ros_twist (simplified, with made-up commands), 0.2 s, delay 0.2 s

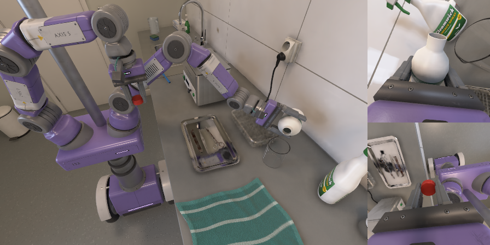R 216 246 277, -1 0 -100, 1 -100 0, 34. L 375 764 124, 71 66 -25, 3 -38 -92, 72. Camera 696 304 598, -70 12 -70, 25 96 -8

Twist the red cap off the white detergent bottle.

right_twist: {linear: {x: 0.000, y: 0.000, z: 0.000}, angular: {x: 0.00, y: 0.00, z: 0.00}}
right_gripper: {position: 0.000}
left_twist: {linear: {x: 0.001, y: 0.002, z: -0.005}, angular: {x: 0.30, y: 0.23, z: 0.01}}
left_gripper: {position: 0.063}
